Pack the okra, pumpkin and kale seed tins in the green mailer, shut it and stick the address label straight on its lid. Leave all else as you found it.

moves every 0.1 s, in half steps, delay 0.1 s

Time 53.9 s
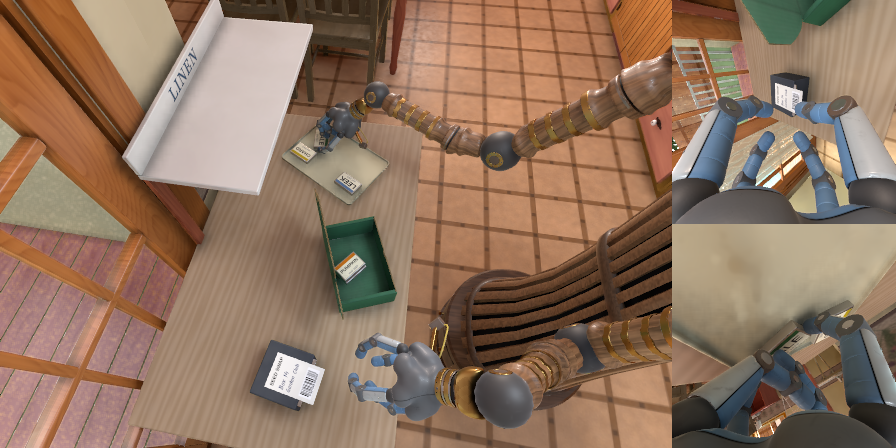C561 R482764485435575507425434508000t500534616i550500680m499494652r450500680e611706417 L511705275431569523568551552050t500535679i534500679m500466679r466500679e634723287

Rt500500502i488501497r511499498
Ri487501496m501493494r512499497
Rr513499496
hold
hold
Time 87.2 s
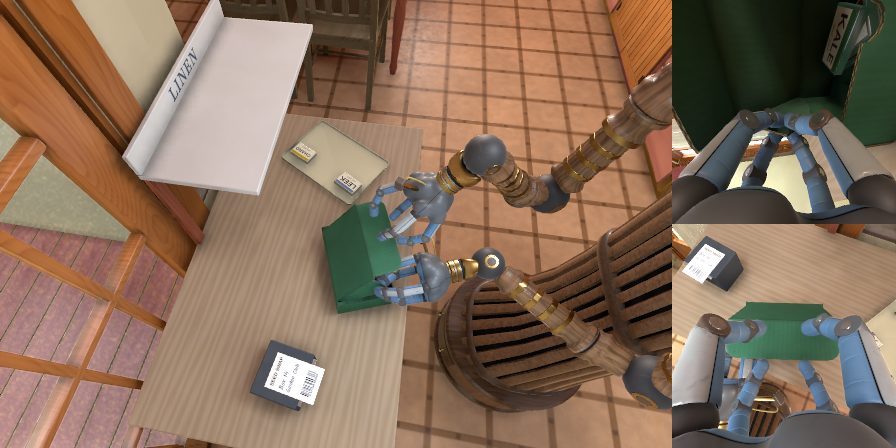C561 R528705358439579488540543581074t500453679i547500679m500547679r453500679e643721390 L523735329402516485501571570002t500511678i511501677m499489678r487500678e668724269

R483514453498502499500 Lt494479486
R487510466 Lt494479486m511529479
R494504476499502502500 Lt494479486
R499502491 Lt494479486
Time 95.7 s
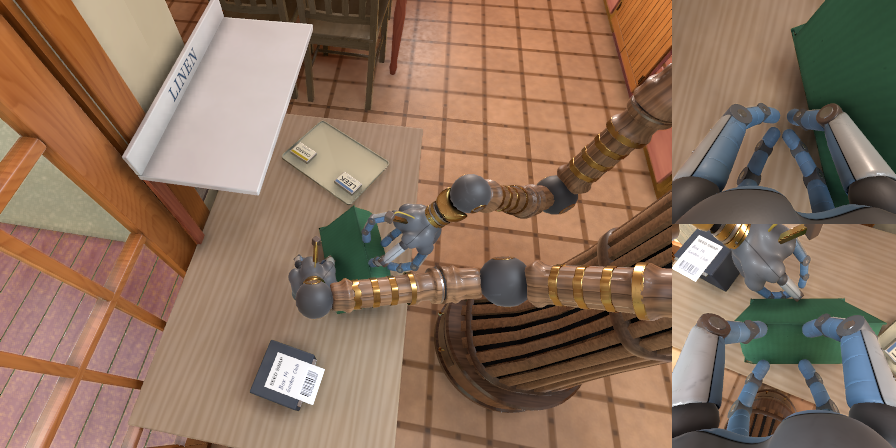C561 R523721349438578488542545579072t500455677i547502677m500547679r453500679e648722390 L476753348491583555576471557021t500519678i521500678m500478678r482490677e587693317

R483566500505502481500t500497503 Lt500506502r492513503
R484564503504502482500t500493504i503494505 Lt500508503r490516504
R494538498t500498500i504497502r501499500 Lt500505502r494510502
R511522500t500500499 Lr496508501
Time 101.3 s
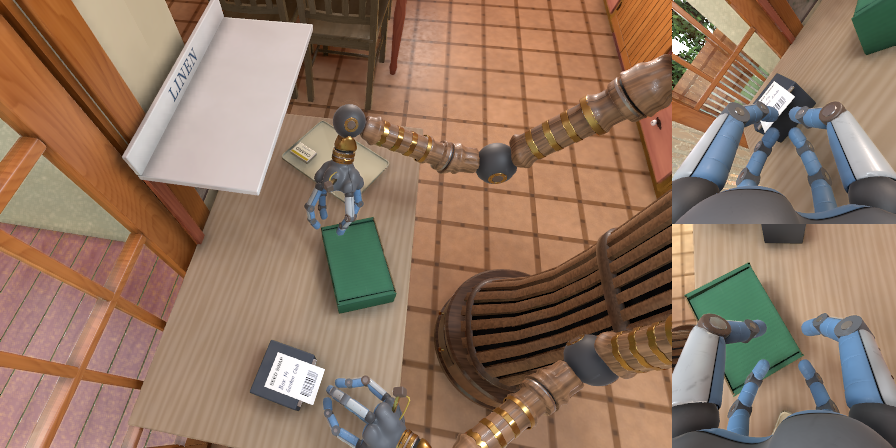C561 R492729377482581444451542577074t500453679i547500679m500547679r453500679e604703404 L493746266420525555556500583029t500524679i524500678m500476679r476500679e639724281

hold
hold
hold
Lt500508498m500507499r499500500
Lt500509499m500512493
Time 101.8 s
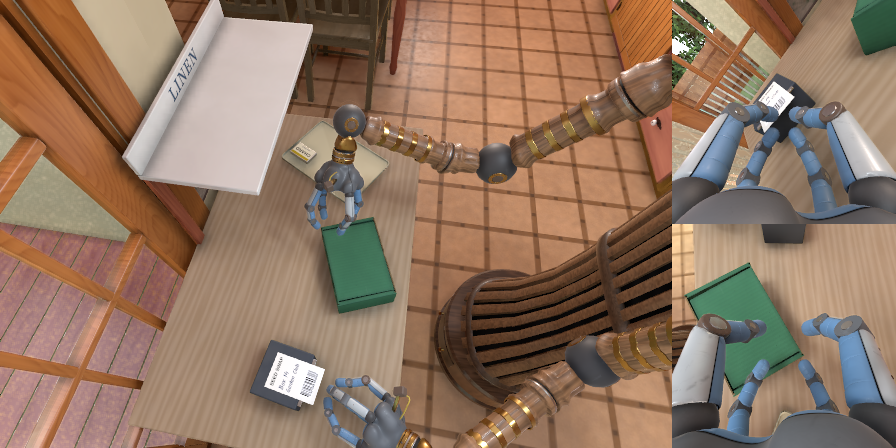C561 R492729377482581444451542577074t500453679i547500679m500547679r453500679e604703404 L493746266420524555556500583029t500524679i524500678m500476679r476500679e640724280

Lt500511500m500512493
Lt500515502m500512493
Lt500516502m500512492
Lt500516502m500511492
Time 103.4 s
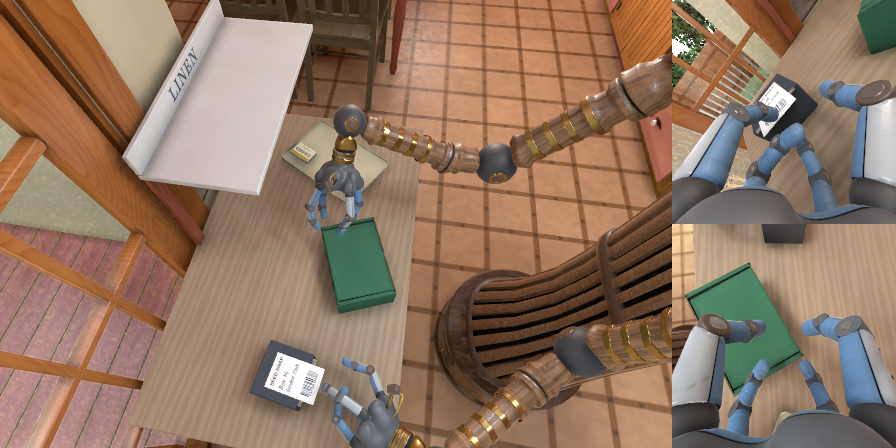C561 R492729377482581444451541577074t500453679i547500679m500547679r453500679e604703404 L488747268420524555556500583036t500577679i524500678m500521641r475500679e634723285

L473500511m500504492
L478498509m500504492
L485498507
L494496504m500502495
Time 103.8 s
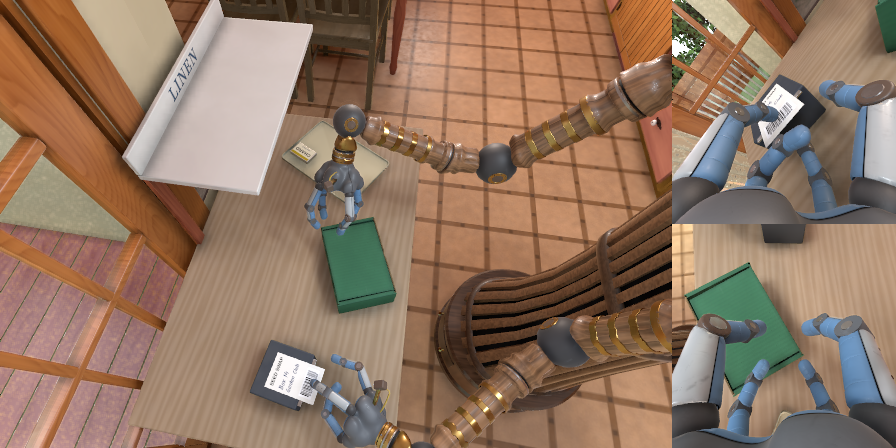C561 R492729377482581444451541577074t500453679i547500679m500547679r453500679e604703404 L482748270420524555557500582031t500577679i524500678m500526632r475500679e625721290

Lm500501496
hold
L501498503m500500497
Li496500500m500500497r504500500
Lm500500497
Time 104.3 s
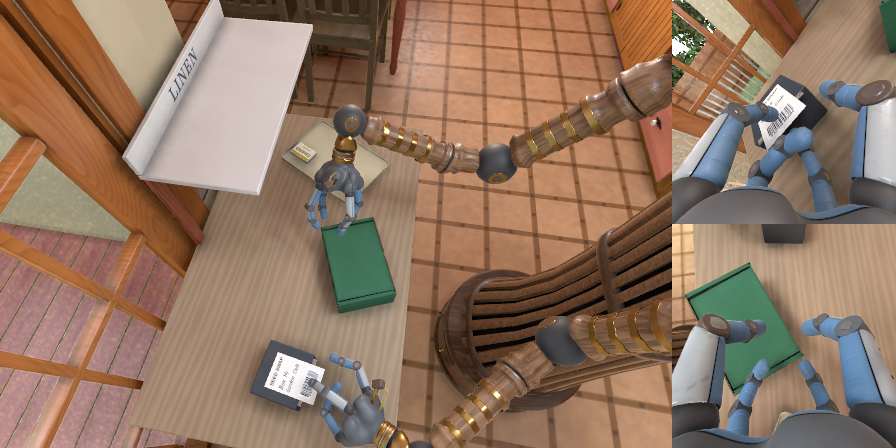C561 R492729377482581444451542577074t500453679i547500679m500547679r453500679e604703404 L481748271420524555556500583030t500577679i524500678m500527627r475500679e624720291

Li495500499m500500497r505500499
Li494500498m500500497r506500498
Li494500498m500500497r506500498
Li494500498m500500497r506500498
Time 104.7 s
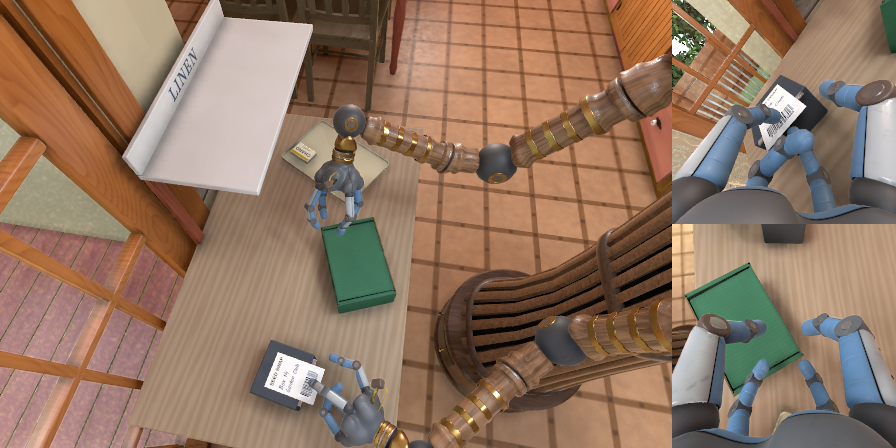C561 R492729377482581444451542577074t500453679i547500679m500547679r453500679e604703404 L481748271420524555556500583030t500577679i519500678m500527623r480500678e623720291

Li494500497m500500497r506500497
Li494500497m500500497r506500497
Li494500497m500500497r506500497
Li495500498r505500498
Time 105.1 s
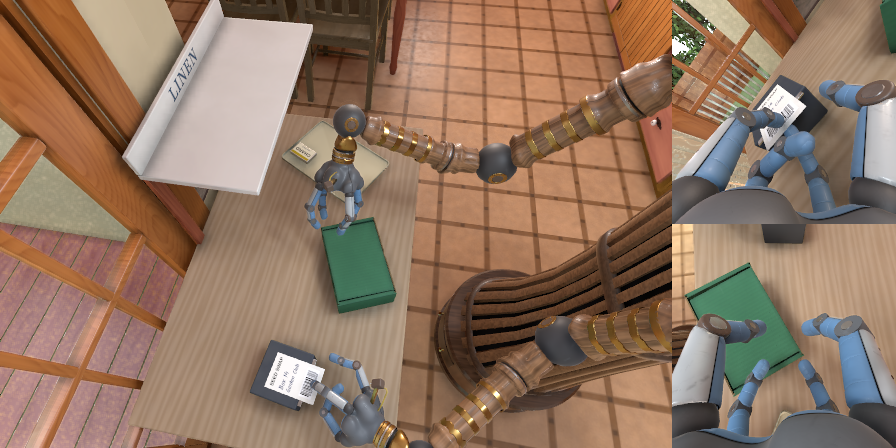C561 R492729377482581444451542577074t500453679i547500679m500547679r453500679e604703404 L481748271420524555556500583030t500577679i512500675m500527620r488500675e623720291

Li495500498m500499497r505500498
Li495500498r505500498
Li495500497m500499497r506500497
Li494501497m500499497
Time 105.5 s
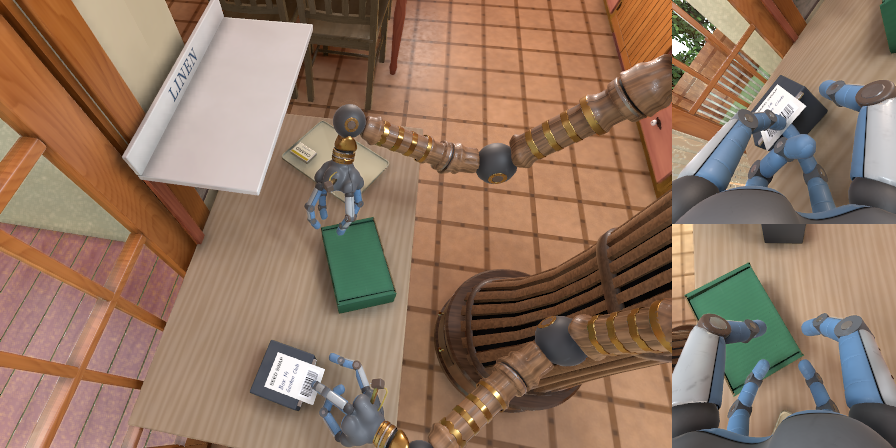C561 R492729377482581444451542577074t500453679i547500679m500547679r453500679e604703404 L481748271420524555556500583031t500577679i509500674m500526616r491500674e623720291

hold
Lm500500499
hold
Li495500497
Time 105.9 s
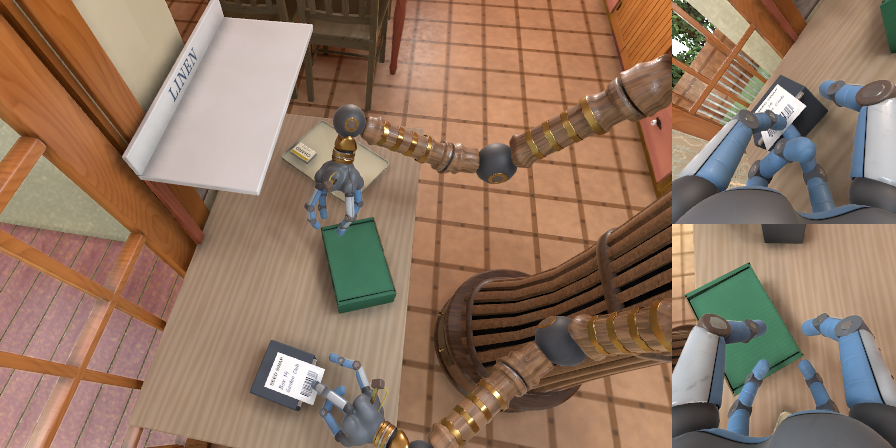C561 R492729377482581444451542577074t500453679i547500679m500547679r453500679e604703404 L481748271420524555556500583032t500577679i508500674m500526613r491500674e623720291

Rt500502500i498500500m500498500r502500500 L504496501
Rt500507500i492500500m500492500r507500500 L506488500
Rt500512500i488500500m500488500r511500500 L509478499e498498506
Rt500512500i488500500m500488500r511500500 L516464497e503500503
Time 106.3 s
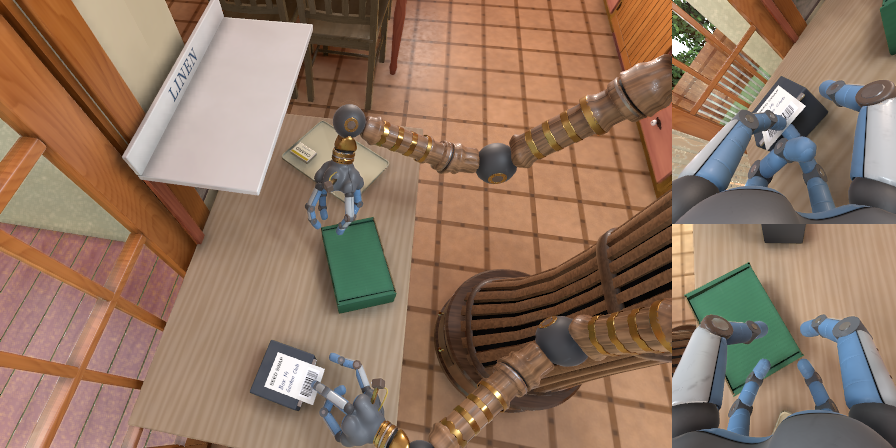C561 R491729377482581444451542577066t500457679i543500679m500543679r457500679e604703404 L481746271420524555556500583031t500577679i508500674m500526613r491499674e624720291

Rt500512500i487500500m500488500r512500500 L521452495
Rt500512500i487500500m500488500r512500500 L525444494i497500498
Rt500512500i487500500m500487500r512500500 L525444502r505501497
Rt500510500m500488500r512500500 L524458517502496501500e547512475
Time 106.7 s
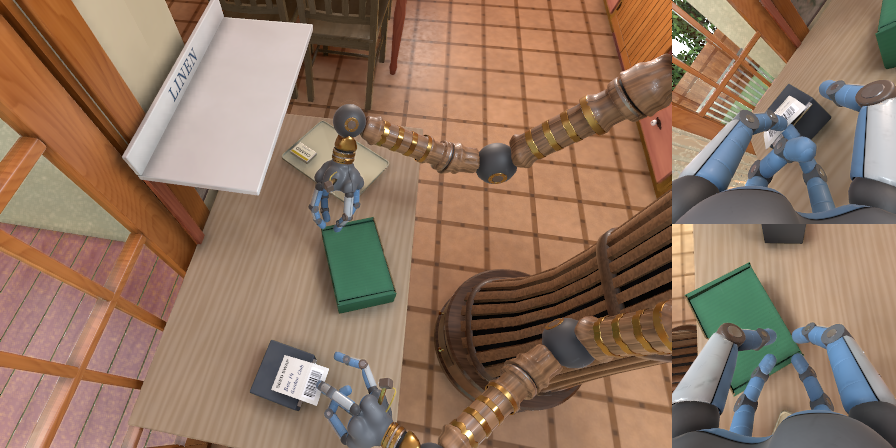C561 R492729377482581444451542577035t500473679i528500680m500528679r471500679e604703404 L485736270420525554556500583031t500577679i507500673m500526613r491499674e628721290

Rt500505500i493500499m500494499r506500500 L522474527502494501500e573516444
Rt500503500m500496499r506500500 L521480529500494500500e580514414
Rt500503498i494500497m500494497r505500497 L523480532500494500500e575506399
Rt500501500i499500500m500499500r502500500 L525486543502494501500e570498400
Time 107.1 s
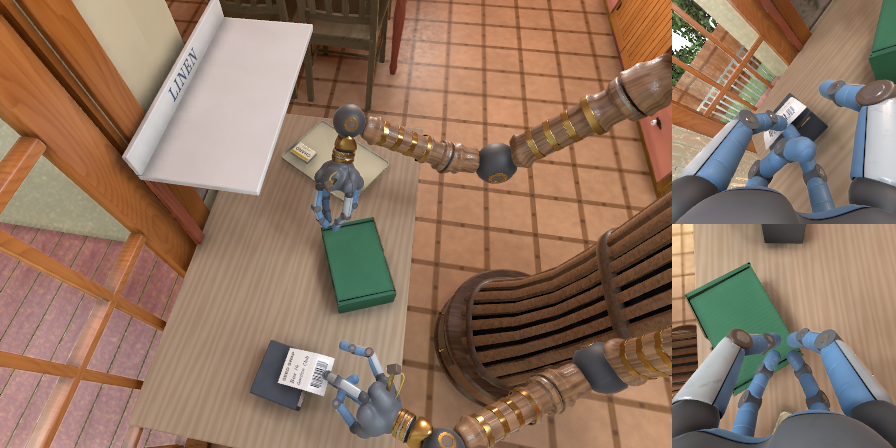C561 R492729377482581444451542577019t500481679i519500679m500519679r480500679e604703404 L489730275418526551553499585031t500577679i507500673m500526613r491500674e643724277

L527494554502492501500e561492418
Rr499500501 L527498561502490501500
L531498573502488501500
L536498588503486499500
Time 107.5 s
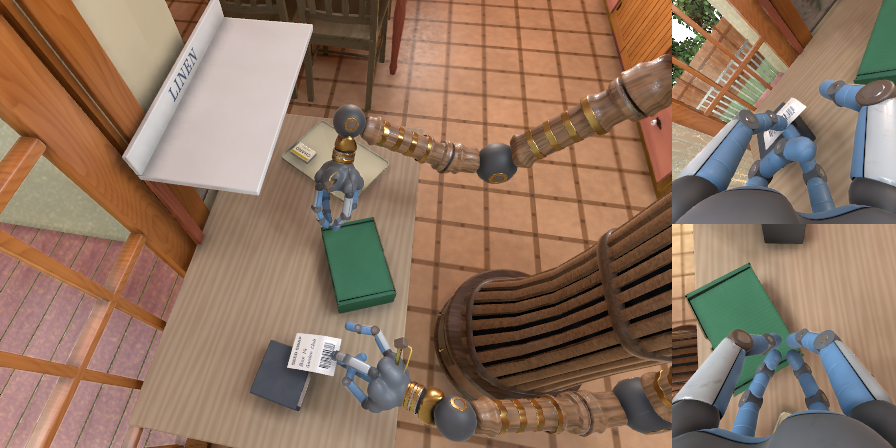C561 R492729377482581444451542577017t500481679i519500679m500518679r481500679e604702404 L494729287415526545546498589031t500577679i507500673m500526613r491500674e657723258

L540496591503486499500
L538494588503486499500
L537496586501486498500
L535496585501486498500
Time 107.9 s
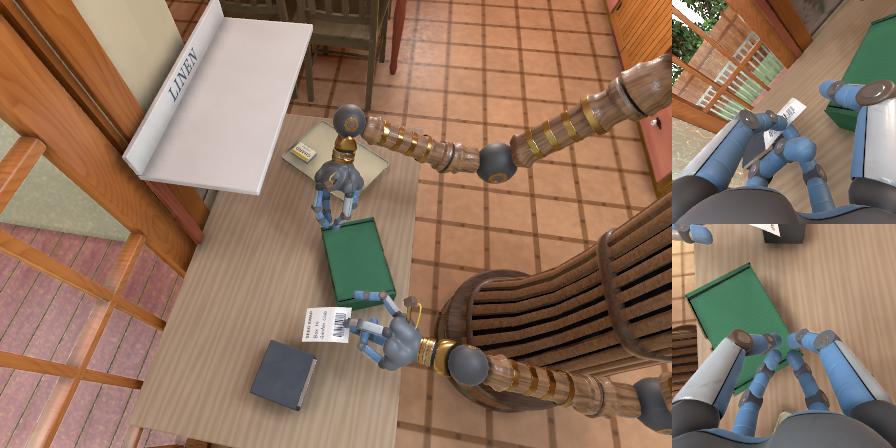C561 R492729377482581444451542577017t500481679i519500679m500518679r482500679e604702404 L502729306410526536536496593031t500577679i507500673m500526613r491500674e666722258

L533496584501486498500
L533496584501486498500
L536498583501486498500
L537496586501486496500e497504531
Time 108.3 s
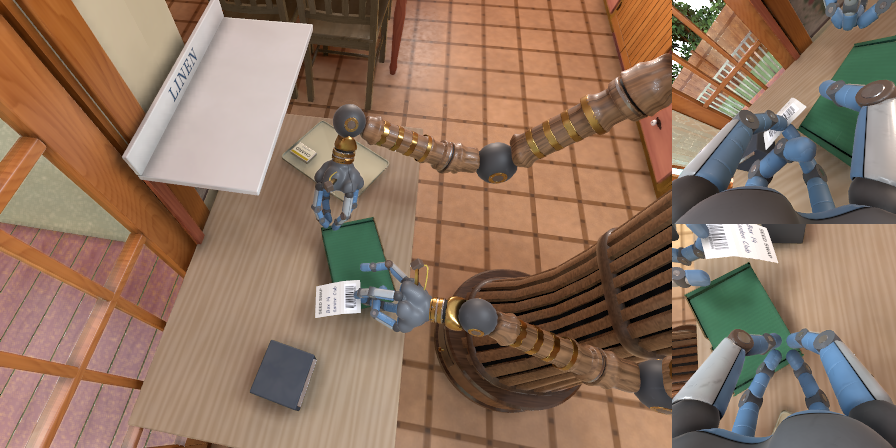C561 R492729377482581444451542577017t500481679i519500679m500518679r482500679e604702404 L509728324407527526526495597031t500577679i507500673m500526613r491500674e671723267

L536496589503486497500e486504527
L537496592503484499500
L538496590501484498500
L535496585501486498500
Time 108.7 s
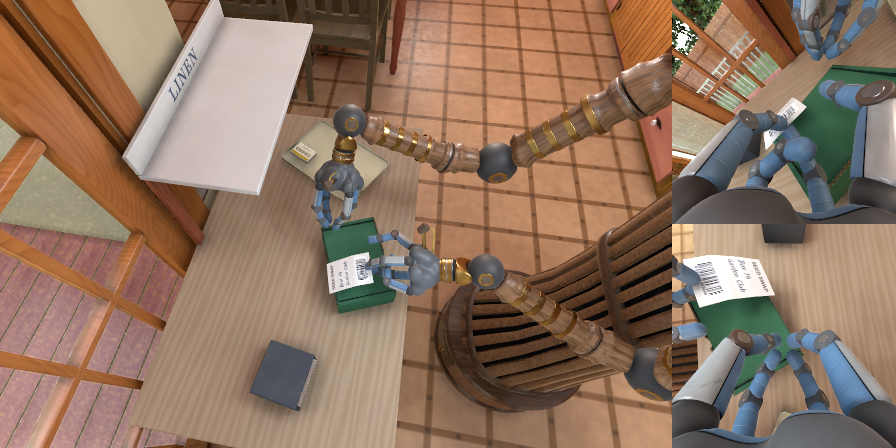C561 R492729377482581444451542577017t500481679i519500679m500518679r482500679e604702404 L517728343405529515514493599031t500577679i507500673m500526613r491500674e670724273

L532496575501488498500
L525496556501490498500
L516496533501494498500
L508498513
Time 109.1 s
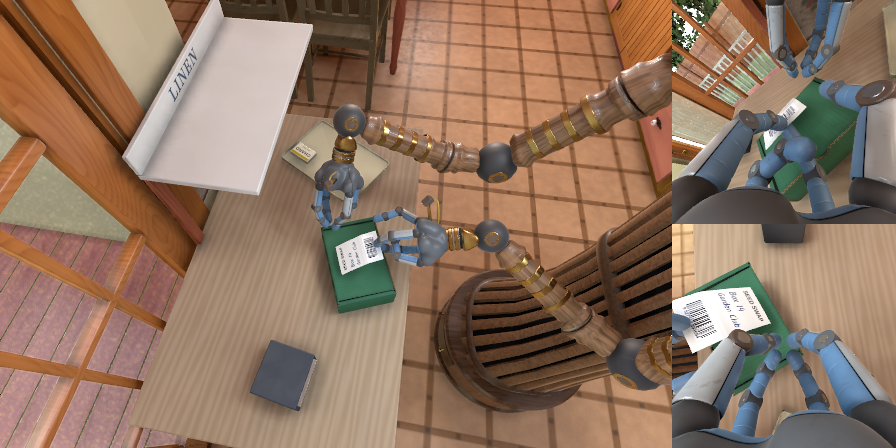C561 R492729377482581444451542577017t500481679i519500679m500518679r482500679e604702404 L523727357405530507505492600031t500577679i507500673m500526613r491500674e663725278

L503498503500500500500
hold
hold
hold
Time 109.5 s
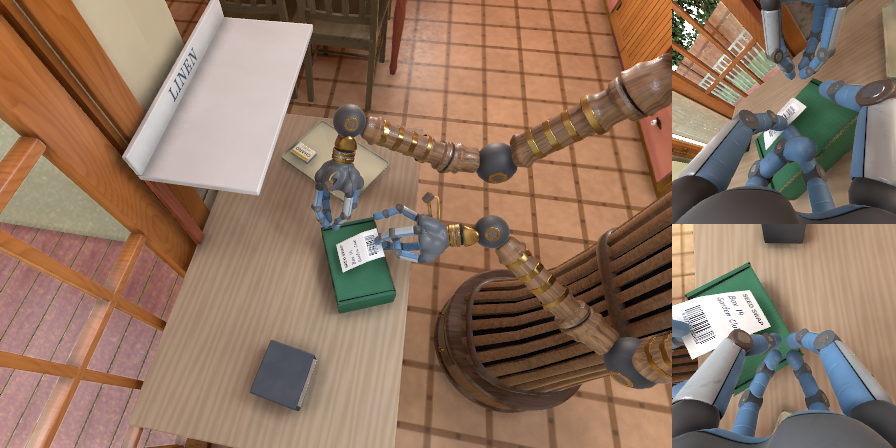C561 R492729377482581444451542577017t500481679i519500679m500518679r482500679e604703404 L524727359405530507505492600031t500577679i507500673m500526613r491500674e661725279

L503500499
hold
R501498498
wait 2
L501506498501500498500
R503498497 L499514497502500494500
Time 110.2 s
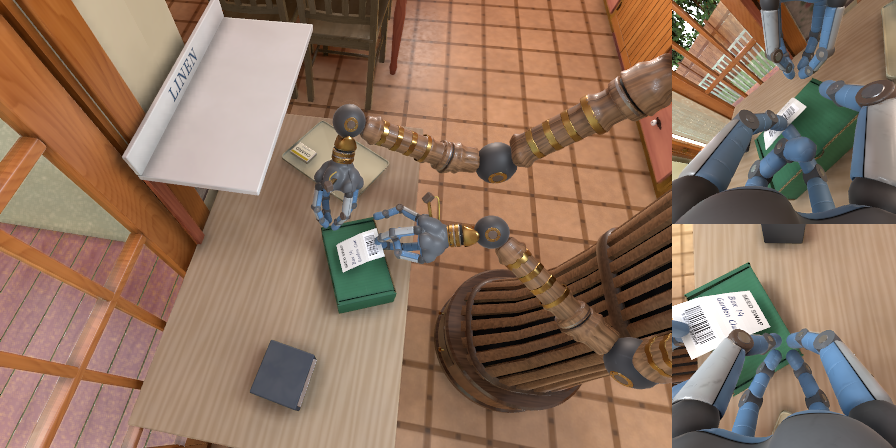C561 R491729377482581444451542577017t500481679i519500679m500518679r482500679e604702404 L524727359405530507505492600031t500577679i507500673m500526613r491500674e661725279

R506500489500496500500 L499520497503500491500
R508502477500492500500 L499524497502500488500
R511506457500484500500 L497526497503502486500
R515510442500478500500 L497526497504502484500
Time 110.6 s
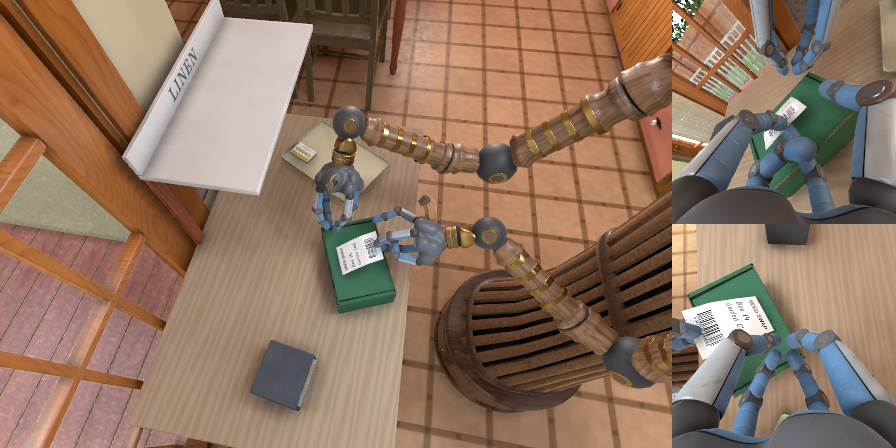C561 R492730375483581444449542575017t500481679i519500679m500518679r482500679e604702403 L523732358407536507504491599031t500577679i507500673m500526613r491500674e660725280

R517512436500476500500 L498524495504500482500
R517510434500476500500 L499520496505500481500
R517512434500474500500 L499516497504500482500
R515512440500476500500 L498510499502500488500
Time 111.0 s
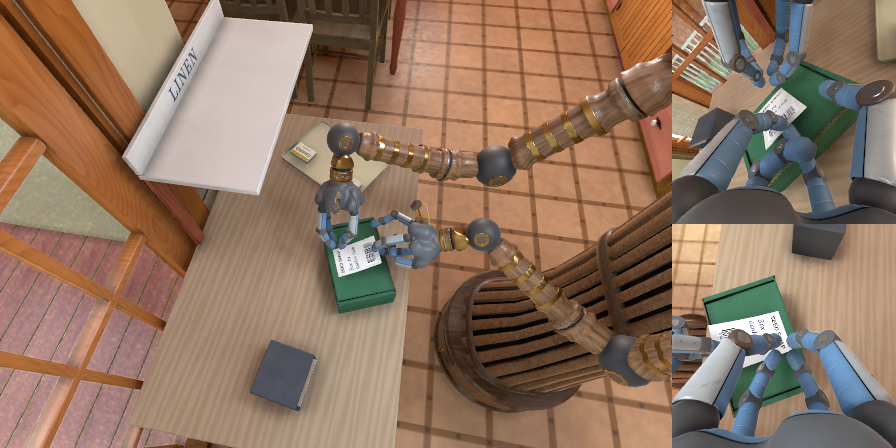C561 R496733361494581442436542565017t500481679i519500679m500518679r482500679e602701400 L522738358412547509503487599031t500577679i507500673m500526613r491500674e658725280

R513520458500484500500 L500504500500500494500
R510530478500492500500
R507530492
R505524498
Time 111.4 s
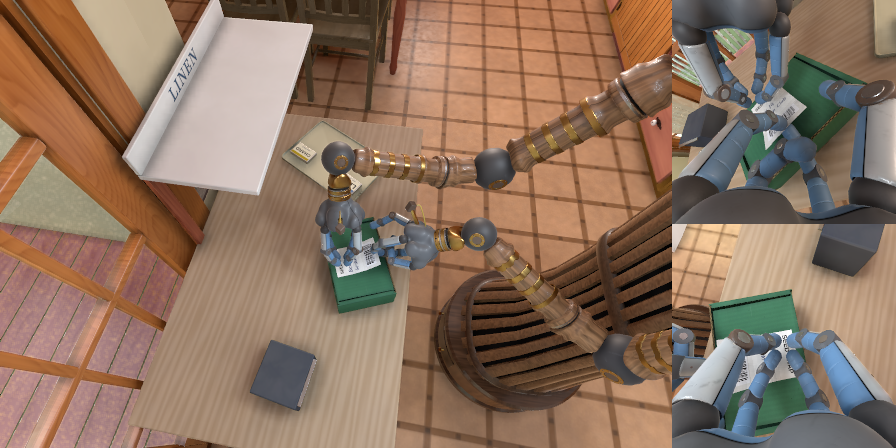C561 R498738351501581442428542556017t500481679i519500679m500518679r482500679e600700397 L522740358415552509502486599031t500577679i507500673m500526613r491500674e656725281

R502520501
R502516501
R502514501
R503514499
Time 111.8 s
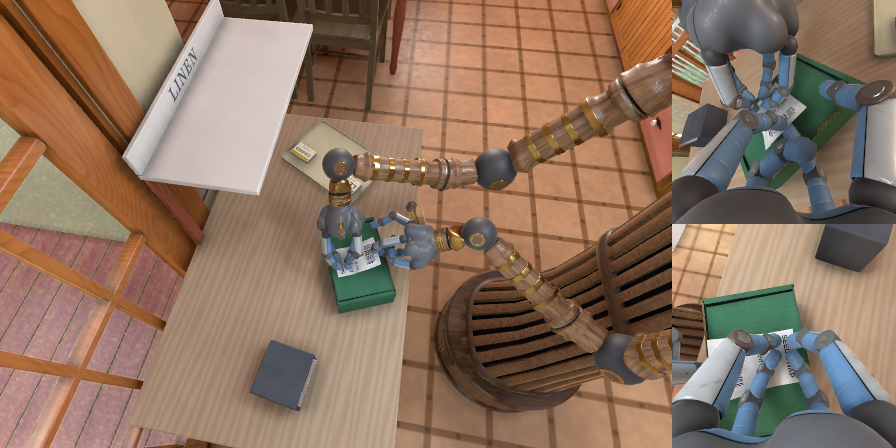C561 R498742351501581441428542556016t500481679i519500679m501517678r482499678e601700397 L522740358415552509502486599031t500577679i507500673m500526613r491500675e656725281

R503512497m498503502
R503510497500498500500m497505503r497504502
Rm496506504r496504503
Rm496507504r495505503
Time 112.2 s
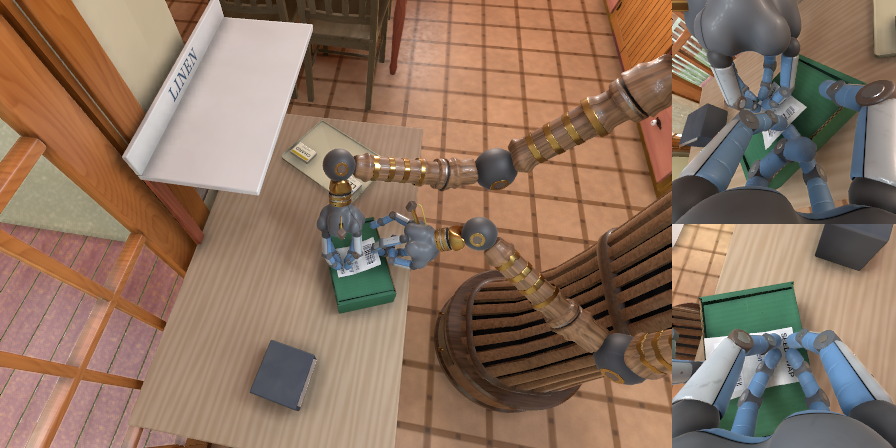C561 R498743352501581441428541556013t500481679i519500679m503514676r485497677e601700397 L522740358415552509502486599031t500577679i507500673m500526613r491499675e656725281

Rm495508505r494506503
Rm495509505r493507503
Rm494510505r493507504 L501498498
Rm494511505r493508504 L499498496
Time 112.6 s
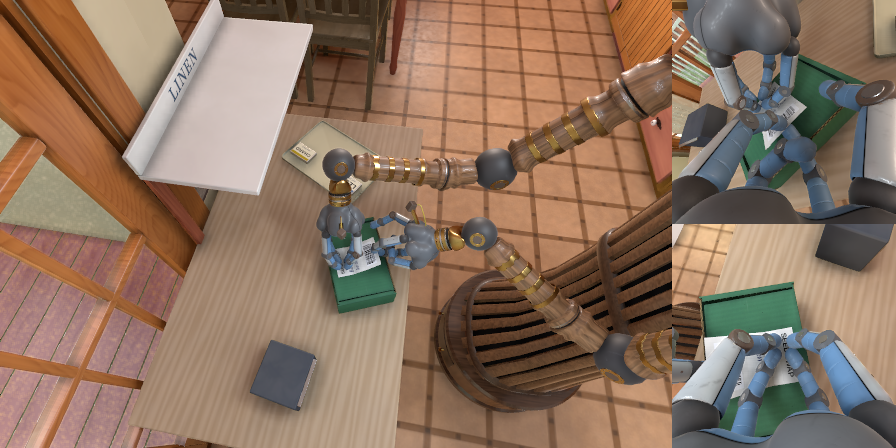C561 R498743352501581441428541556013t500481679i519500679m502514677r484497677e601700397 L522740358415552509503486599031t500577679i507500673m500526613r491500675e656725281

Rm494512505r492508504
Rm494512505 L499500496
Rm494513506r491508504
Rr491509504
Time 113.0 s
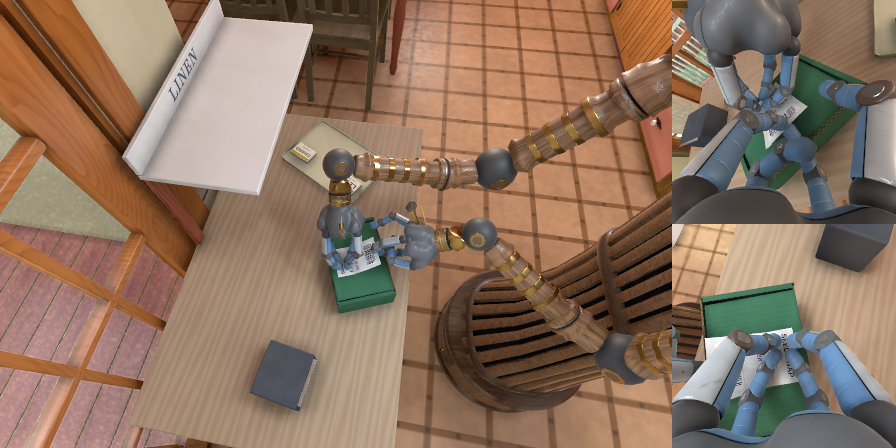C561 R498743351501581441428541555014t500481679i519500679m501515677r484498678e601700397 L522740357415552510503486599031t500577679i507501673m500526613r491501675e656725281

Rm493514506r490509504 Li504500500r504498499
Lr504497499
Rm493515506r490509504 Lr504496499
Rr490509504 Li504499500r504495499
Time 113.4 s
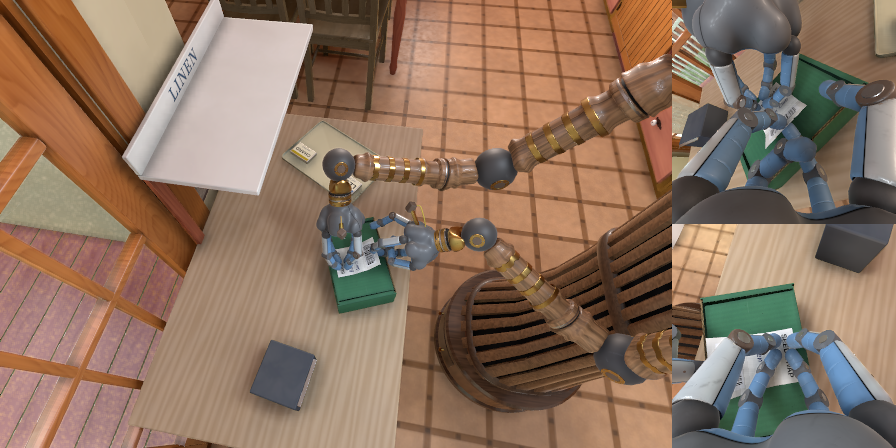C561 R498743351501581441428541555014t500481679i519500679m501515678r483499678e601700397 L522740357415552509503486599031t500577679i510502673m500526613r492501675e656725281

Rm494516507r489510505 Li504499500
Li504499500r504495499
Rm494517507 Li504500500r504496499
Li504500500r503498499
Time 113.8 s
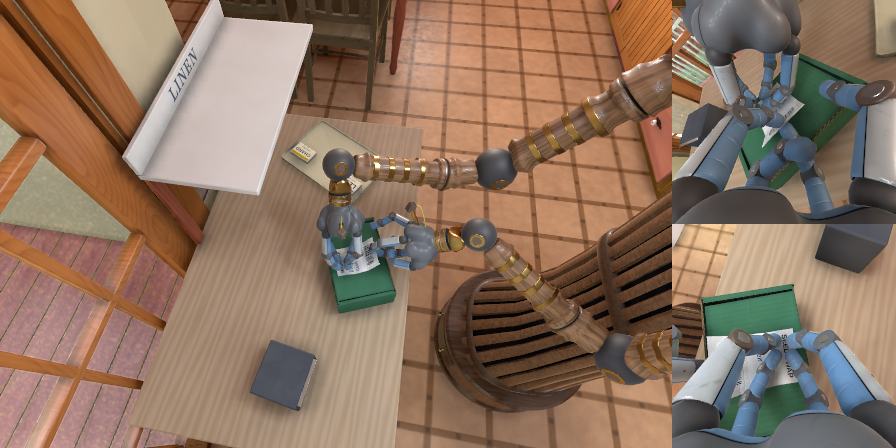C561 R498743351501581441428541555015t500481679i519500679m500516678r483499678e601700397 L522740357415552509503486599031t500577679i515501673m500526613r495499674e656725281

Rm494517507r488509505 Li505501501r501500500
Rm494518507 Li506501502r498502502
Rr488510505 Li506501502r495504503
Rm494519507 Lr492506504
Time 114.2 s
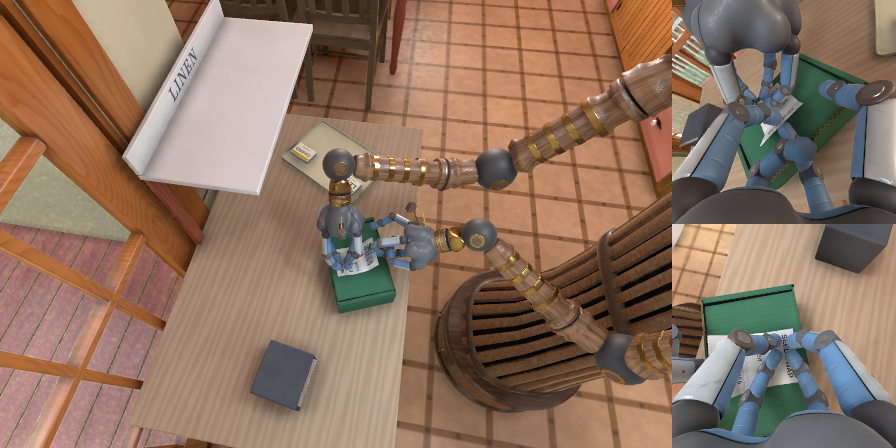C561 R498742351501581441428541555015t500481679i519500679m500516678r483500678e600700397 L522740357415552509502486599031t500577679i520501674m500526613r497498675e656725281

Rr487510505 Li502500501r491506505
Lr492506504
Rm495519507r487509505
Rm495519507 L503500503r499504500
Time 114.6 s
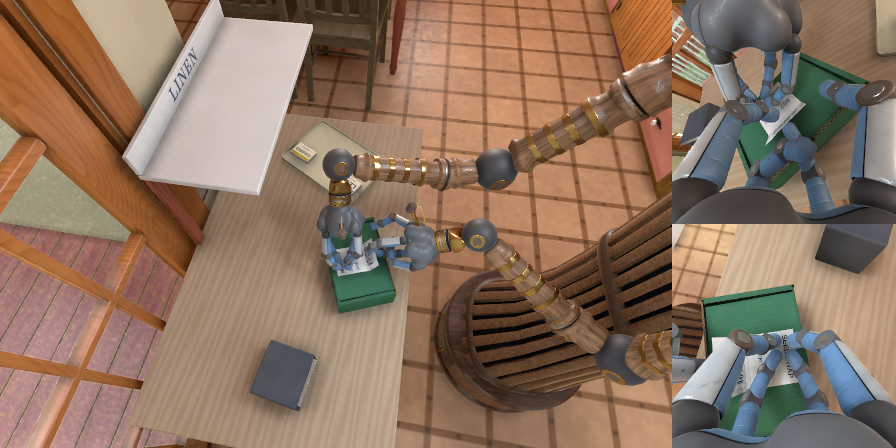C561 R498742351501581441428541555016t500481679i519500679m499517678r483501678e600700397 L522740357415552509502486599031t500577679i524502676m500526613r489501679e656725281

Rm495520507 L511498506r504503498
Rr486509505 L519498507r508502496
L527496508r509501496
Rr486508506 L537494509r509501496
